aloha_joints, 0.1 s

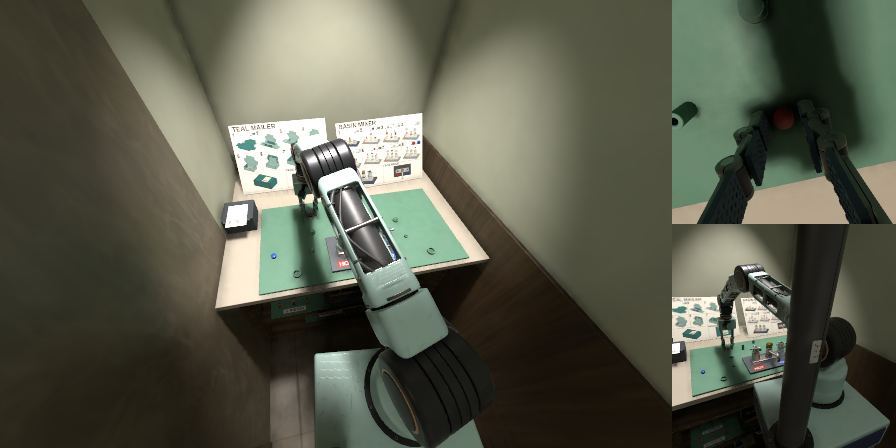R joints -21 67 -9 54 10 59 5, 665 190 33, 0 0 -100, -12 99 0, 31. Torso joints 399. Base. Camera -2 129 712, 66 -5 -75, -8 -100 0
[-0.363, 1.174, -0.163, 0.941, 0.175, 1.038, 0.092, 0.22, 0.399, 0.000, 0.000, 0.000]

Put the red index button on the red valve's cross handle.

[-0.361, 1.173, -0.163, 0.943, 0.176, 1.036, 0.090, 0.06, 0.399, 0.000, 0.000, 0.000]
